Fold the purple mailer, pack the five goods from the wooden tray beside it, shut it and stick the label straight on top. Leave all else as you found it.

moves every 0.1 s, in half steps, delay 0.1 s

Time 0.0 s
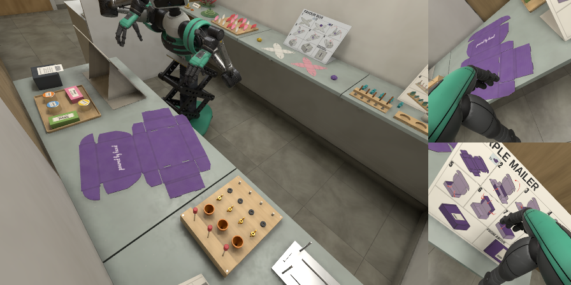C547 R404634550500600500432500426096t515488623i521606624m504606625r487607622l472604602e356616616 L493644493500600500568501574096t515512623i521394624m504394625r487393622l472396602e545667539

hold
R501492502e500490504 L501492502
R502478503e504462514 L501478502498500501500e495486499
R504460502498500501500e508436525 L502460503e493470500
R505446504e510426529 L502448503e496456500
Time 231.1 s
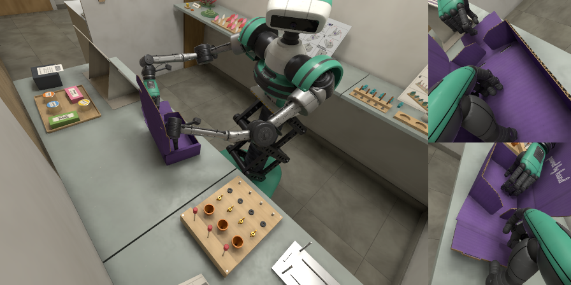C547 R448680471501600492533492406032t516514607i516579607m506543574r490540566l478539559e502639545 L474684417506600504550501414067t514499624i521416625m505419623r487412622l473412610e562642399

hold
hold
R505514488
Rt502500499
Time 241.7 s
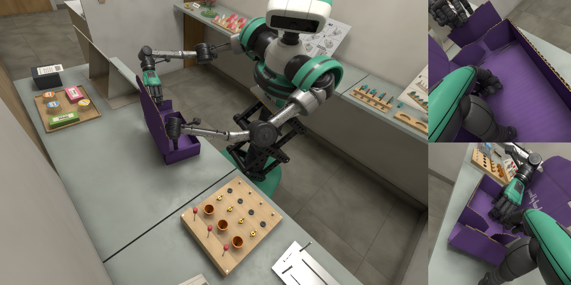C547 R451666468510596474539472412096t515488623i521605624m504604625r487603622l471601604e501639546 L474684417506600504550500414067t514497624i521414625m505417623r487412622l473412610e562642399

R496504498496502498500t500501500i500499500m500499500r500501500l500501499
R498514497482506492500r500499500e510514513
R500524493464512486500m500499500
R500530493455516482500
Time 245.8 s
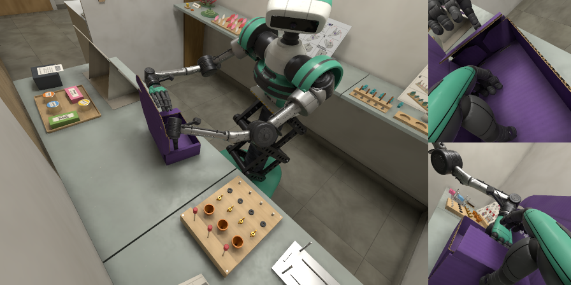C547 R465664447533568435532427440096t515492623i521604624m504604625r488605622l472603602e508651535 L474684417506600504550500414067t514497624i521414625m505417623r487412622l473412610e562642399

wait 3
Rt501502500
hold
hold
R497504499498502501500t500507502i500495501m500497500r500498500l501487506
R497506502498502504500t500505501i500488501m500492500r500492500l501476507
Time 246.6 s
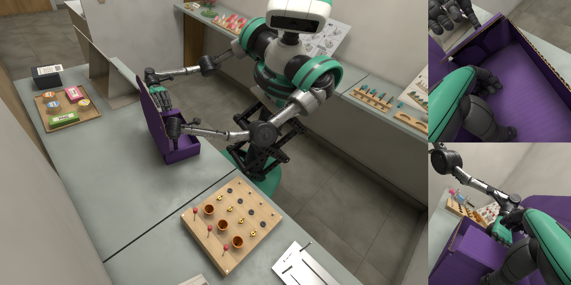C547 R465664447533568435532427440096t515492623i521604624m504604625r488605622l472603602e508651535 L474684417506600504550500414067t514497624i521414625m505417623r487412622l473412610e562642399

R498506504496502505500t500504501i500485501m500487500r500488500l501475505
R498506504496502505500i500487500m500487500r500488500l500484501
R495508503498504504500i500488500m500488500r500488500l500495500
R495508503499504503500i500488500m500488500r500488500l500496500
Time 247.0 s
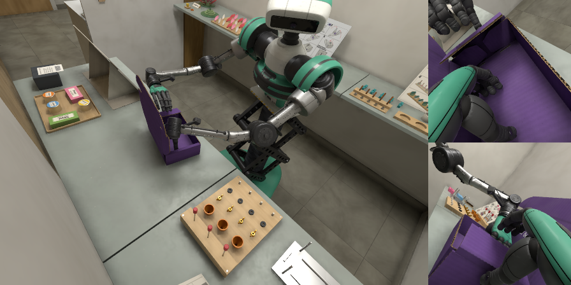C547 R466664448530568433534427441080t515495624i521588625m504592625r488593622l473576609e509652537 L474684417506600504550500414067t514497624i521414625m505417623r487412622l473412610e562642399

R497508502499504503500i500488500m500488500r500488500e503500512
R497508502i500488500m500488500r500488500l500497500e503500512
R497508502498502501500i500495500m500489500r500488500
R496508500497504502500i500496500m500495500r500495500
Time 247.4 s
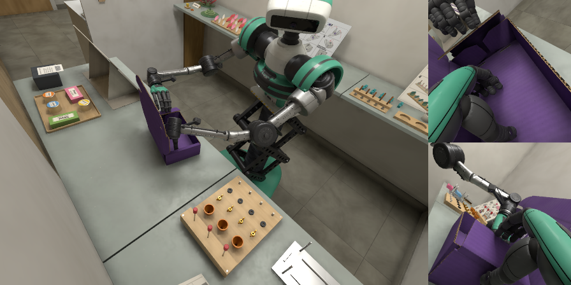C547 R465665449526568432534427441065t515495624i521573625m504577625r488578622l472572609e510652539 L474684417506600504550500414067t514497624i521414625m505417623r487412622l473412610e562642399

R494508501t500502501i500499500m500501500r500495500l500499500
R495508503498504501500t500509501i500495499m500501499r500495500l500497500
R495508503499504503500t500510501
R496508500499504503500i500495499m500499500
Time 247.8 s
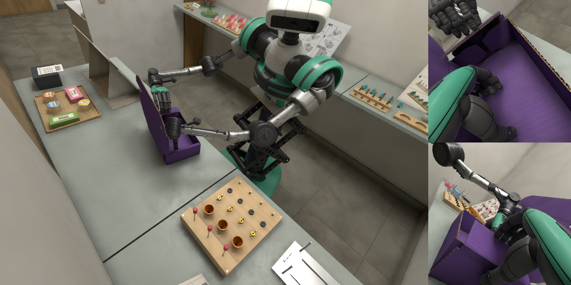C547 R465666450524567430533427441061t515496625i521572626m504573625r488569622l472571609e511654540 L474684417506600504550500414067t514497624i521414625m504417623r487412622l473412610e562642399

R497508499497504502500t501509501i500494499m500499500
R497508499498504504500t501511501i500493498m500498500l500499500
R499510498506506510500t501512501i499492498m500498500r500499500
R501512495513508518500t501512501i499491498m500498500
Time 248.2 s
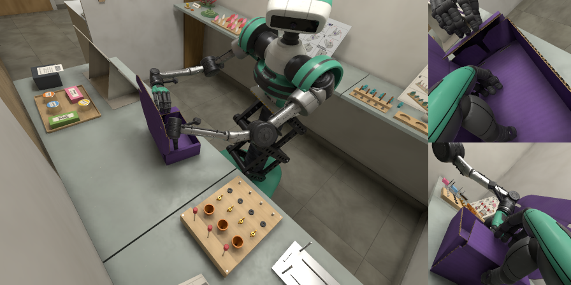C547 R464667450519567428534427441058t515499624i521571626m504571625r488567622l472569609e512655542 L474684417506600504550500414067t514497624i521414625m504417623r487412622l473412610e562642399

R503514494516510523500t501513501i499490498m500498500l500499500 L503526498498500501500
R502516492516510523500t501514501i500489498m500497500r500499500l500498500 L504526500495500508500
R502516492518510522500t501515501i500489498r500498500 L506526499494502510500
R502516492518508522500t502516500i500489497m500497499l500498500 L504526500493502509500
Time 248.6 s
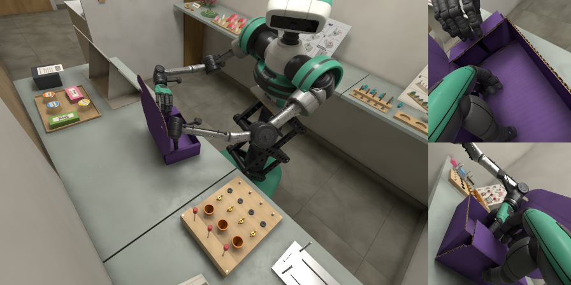C547 R465670450504576436540440431051t514502625i521569625m504568624r488566622l472568609e514655548 L474684417503600502550500414067t514497624i521414625m504417624r487412622l473412610e563644398

R503514494517508525500t502516499i499488497m500497499r500498500 L503526498492500510500
R501512495516506528500t502517499i499487497m500497499r500498500l500498500 L503526498493500511500
R501512495516504528500t503518499i499484497m500495500r500496500l500496500 L505526497493500511500t500495500
R501514495516506528500t502521498i499481495m500494499r500495500l501494500 L503526498492502510500t500493500i500501500
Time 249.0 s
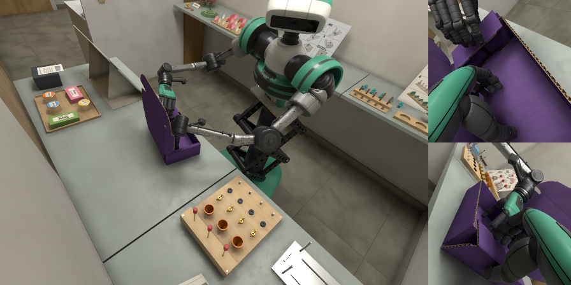C547 R465672450485583446545457422044t515507625i521567625m504565624r488563622l472565609e514654553 L474684417494600498550501413068t515497624i521414625m504414625r487412622l473412610e568647396

R500518496518506527500t501522498i499480495
R498522497521506527500
R498526497523506528500t500523497i500481495m500499500r500499500e492486514 Lt501495500
R495530496522508526500t499524497m500499500e493486511 Li501501501
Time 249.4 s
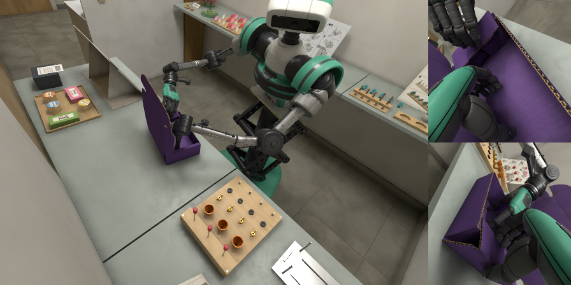C547 R466672450467583455549474417041t517507625i520568626m504559623r488558622l473560609e514652556 L475684417489599495549501413068t514496624i520413624m504413625r487412622l473412610e570649396

R493528500517506518500t500527496i500469491m500493500r500497500l500497500 Lt501496500
Rt501532494i501472493r500494500l500495500
Rt500528495i501474493m500495499
R488528503t499521497i502478494m500498499 Lt501497501
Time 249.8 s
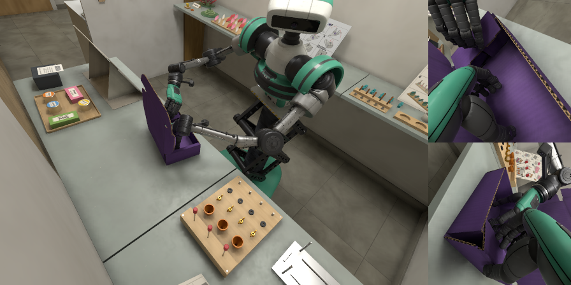C547 R466672449456581460550485415038t517510625i519569627m504556624r488554622l473556609e513650558 L475684417488599495549501413068t514496624i520413625m504413625r487412622l473412610e570649396

R489528502509504499500t498514499i501481496m500500501
R489520502501504495500t498511499i501483496m500501501
R489512502493502488500t498509499i501484497m500502501
R490502499488500484500t498507499i501485497 Lt501495500
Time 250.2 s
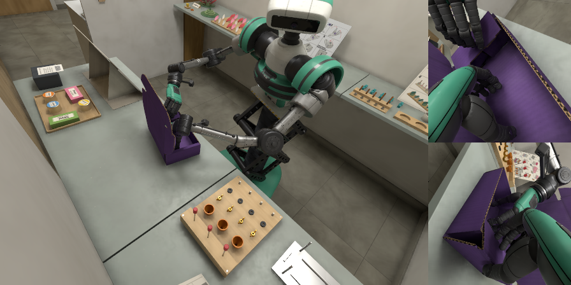C547 R466672449458581459549482415038t517509625i520569628m504555624r488552622l473555609e514650558 L475684417488599495549501413068t514496624i520413625m504413625r487412622l473412610e570649396

R492496498485500483500t499506500i500486497m500502501 Lt501493500i500502500
R495496496488500488500t500506500i500488497 Lt500492500m500501500
R498498492492500495500 Lt500493500
R500500488496500498500t500507500m500501500 Lt500494501i500501501m500500501
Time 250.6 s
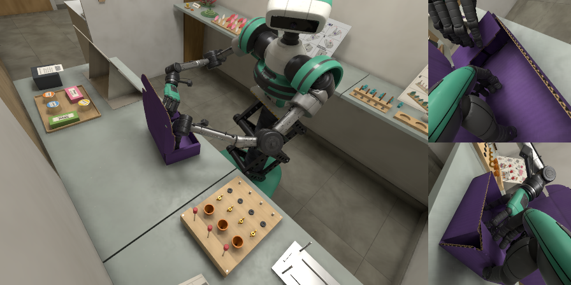C547 R466671449467580450547468418035t516508624i521559626m504558625r488552622l473554609e516653558 L474684417489599495549501413068t515497624i521414625m504414625r487412622l473412610e570649396

R501504490496500498500
Rt499503500i500499500 Lt500495500i500500501m500499500
hold
Lt501491500i500502500m500501499
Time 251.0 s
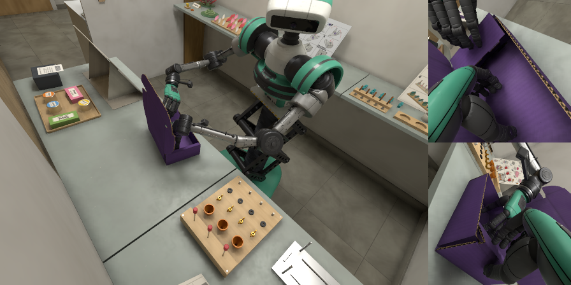C547 R467671447468579448546465418033t516510624i521557625m504559625r488552622l473554609e516653558 L474684417489599495549501413068t515496624i520414625m504413626r487412622l473412610e570649396

Lt501492501
Lt501494500i500501500
R497506495504500502500 Lm500499501
R499508494508502505500 Lt501495501
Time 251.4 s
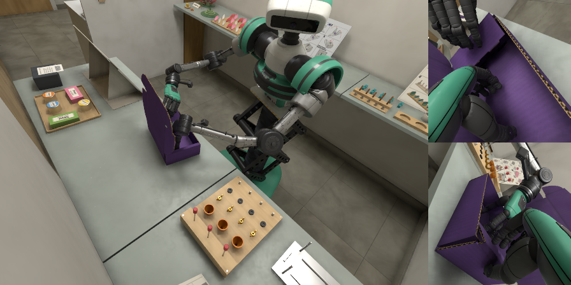C547 R467671447468579448546465418033t516510624i521557626m504559625r488552622l473554609e516653558 L474684417489599495549501413067t515496624i520413625m504414625r487412622l473412610e570649396

R500510493510502508500 Lt500496501i501500501
R500510493510500508500
R499512491512500509500
R499516494515500510500 Lt501493500i500502501m500501500
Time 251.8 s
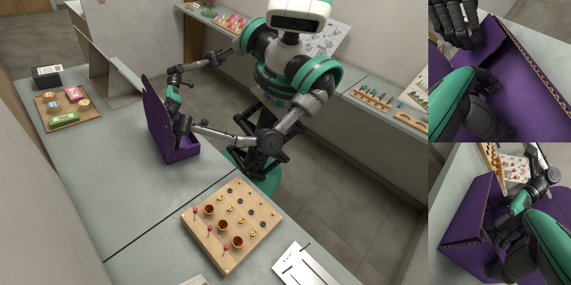C547 R467672447463580453547473416033t515510624i521557626m504559625r488552622l473554609e515652557 L474684417489599495549501413068t515496624i521414625m504413626r487412622l473412610e570649396

R499516494516500511500 Lt501489500i500503500m500502499
R499516494517500513500 L501528497t501488500i500504500
R499516494519502512500 Lt501490500i500504500
R499514494516502511500 Lt501492500i500503500
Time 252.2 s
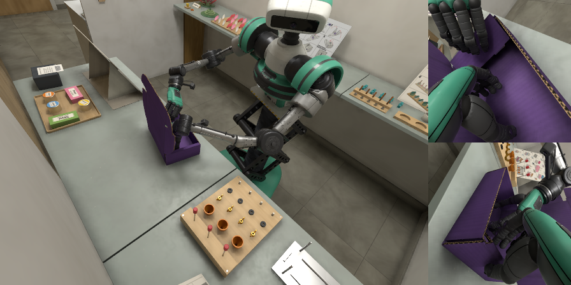C547 R468674446456581462549487414032t515511624i521556625m504559625r488552622l473554609e513651556 L474684417489599495549501413066t515495624i521413625m504415625r487412622l473412610e570649396

R498512497 Lt501494500i500502500m500499500
R496506498504500502500 Lt501495500
Lt501496500i501501501
R496502498 Lm500499500
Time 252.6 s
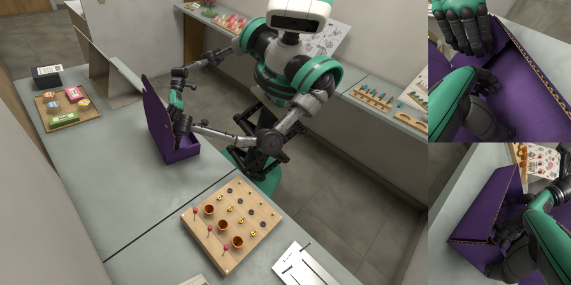C547 R468676446451581469549496413032t515511624i521556625m504559625r488552622l473554609e512650555 L474684417489599495549501413066t514495624i520413624m504414625r487412622l473412610e570649396

Lt501497500i501500501
hold
R497504499t502507500i500499500m500499500
R497506499t503514499i499497499m500498499
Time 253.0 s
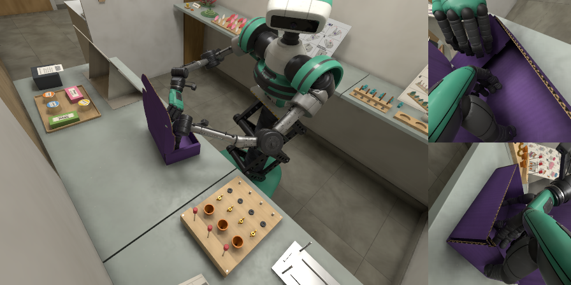C547 R468676446451581469549497413032t515510624i521556625m504559625r488552622l473554609e512650555 L474684417488599495549502413067t514496624i521414625m504414625r487412622l473412610e570649396

R496508498501500502500t503522497i499495498m500496498
R496510498t504524496i499492497m501496498
R498508497503500501500t504525494i500490496m501496498
R501508495t505527494i500489496m500497499
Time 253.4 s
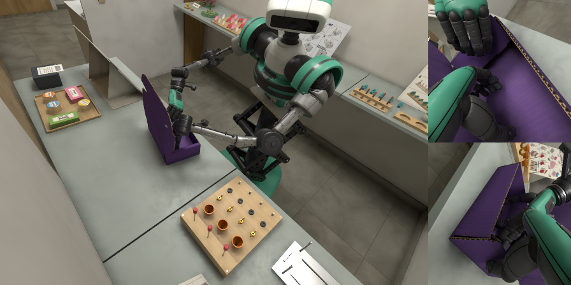C547 R467677447449581470548498412021t515518624i520554624m504554623r488552622l473554609e512650555 L474684417488599495549502413067t514496624i521414625m504414625r487412622l473412610e570649396

R502510492501498502500t505528492i499490496m500497499 Lt501497501
R504510491t506531491i499490496m500497499
Rt506532489m500497499
R505510488t507538486i499487496m500491499r500499500l500498500
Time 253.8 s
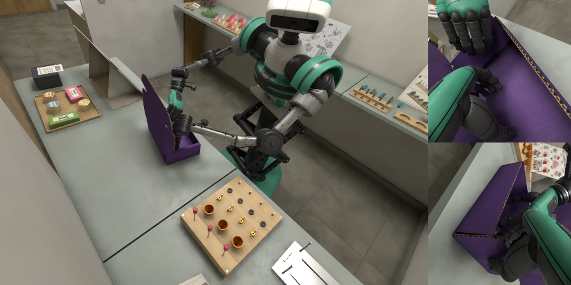C547 R466677447448580471548500413012t515522623i520549623m504551622r488552622l473554609e512650555 L474684417488599495549501413067t514497624i521415625m504414625r487412622l473412610e570649396

Rt507536487i498483495m500491499r500495500l500494500
Rt507530490i500485495m500494499
Rt508523493i501491496m501498499
Rt507516497i500497499m501501501
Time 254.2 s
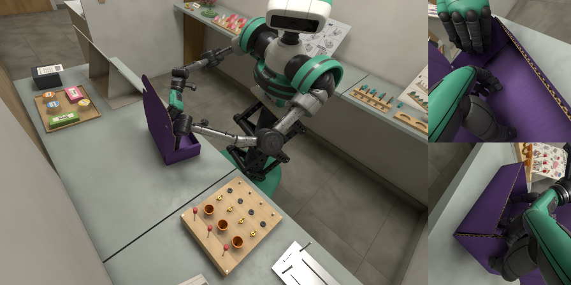C547 R467677447448580471549500413008t514523623i520546624m504545623r488548622l473549609e512650555 L474684417488599495549501413067t514497624i520416625m504414625r487412622l473412610e570649396

Rt507512498i501500500
R498508492500500500500t503507499m499500500
R492508495498500504500t499502500
R486508499497500506500t499501499i499501500m500500499r500501500l500501500
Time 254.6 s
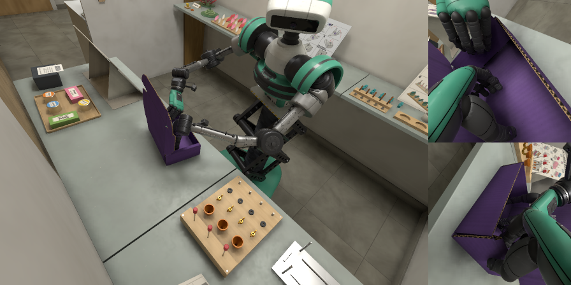C547 R467677447447580471549500413011t515520624i520546624m504546623r488547622l473549609e512650555 L474684417488599495549501413067t514496624i520416625m504414625r487412622l473412610e570649396

R480508502495500508500t499501500m500502500r500502500l500502500
R476508503494502510500t500500499i500503501m500503500r500503500l500503500
R474510504492502514500t500499499i500504501m500503500r500504500l500504500
R472510503491500517500t500495500i499515500m500512501r500513500l500510500
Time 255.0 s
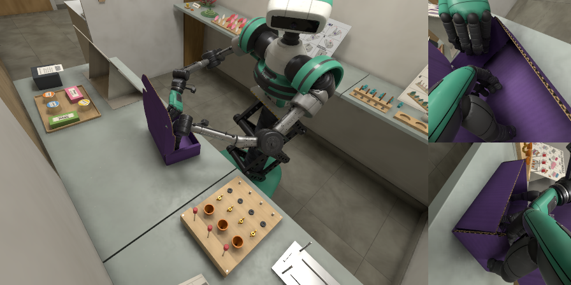C547 R465677446442575468548500412014t514520623i520549625m504548623r488550622l473551609e513651556 L474684417488599495549501413066t514495624i520415625m504414625r487412622l473412610e570649396

R472512503491500517500t500492501i499525499m499520502r500522500l499521500
R473510502492500514500t501491501i500530496m500527502l499521501
R478508499494500513500t501495501i501527495m500518501l500514500
R484508496496500509500t501500500r500508500l501509499
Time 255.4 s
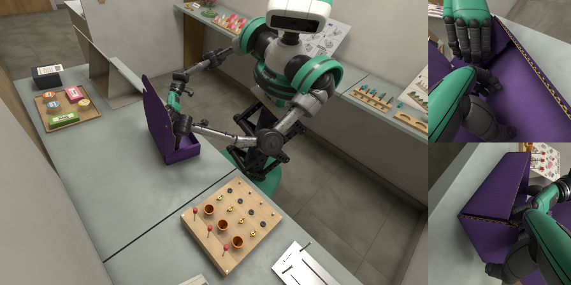C547 R459678447434565463549499413053t515511624i519582623m503575625r488571622l472574610e516652559 L474684417488599495549501413067t514496624i521416625m504414625r487412622l473412610e570649396

R485508495496500509500t500504500i502507498m500501500
R484508496495500508500t500505500i502496502
R484508496495500508500t500505500i501489504l500501500
R485512495497502506500m501498501
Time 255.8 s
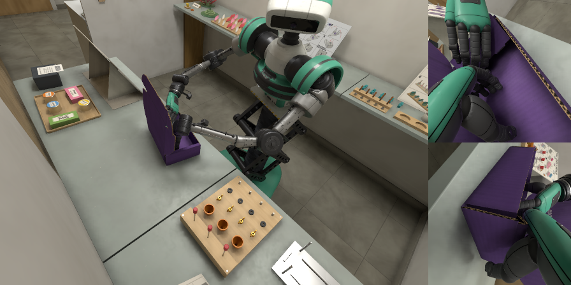C547 R457679446430560460549499413051t515516624i522587623m503577625r488577622l473579609e516653558 L474684417488599495549501413067t514496624i521416625m504414625r487412622l473412610e570649396

R489518497i499488502
R495524499i499489501
R496530500i500490501
R495532499i500491500m500500499
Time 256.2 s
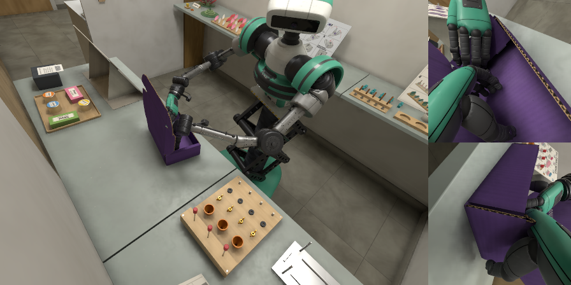C547 R457680445429559461548499412045t515517624i521578626m504576626r488577622l473579609e517654558 L474684417488599495549501413066t514496624i520415625m504414625r487412622l473412610e570649396

R494532497
R495532496
R496530493i500498499
R497530490 L499528498498500497500
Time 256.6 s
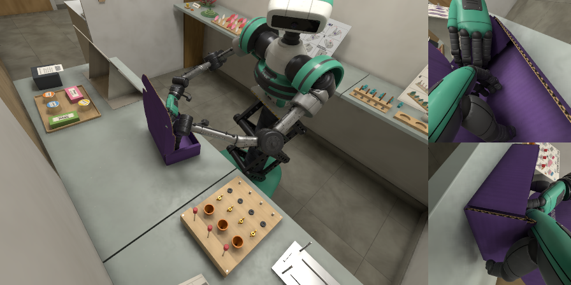C547 R457681444431561462548499412042t515517624i521572626m504576625r488577622l473579609e516654556 L474684417488599495549501413066t513496624i520415625m504414625r487412622l473412610e570649396

R497532490i500501499
R498532492497498506500
R497532490i500503500
R496530493i500504500
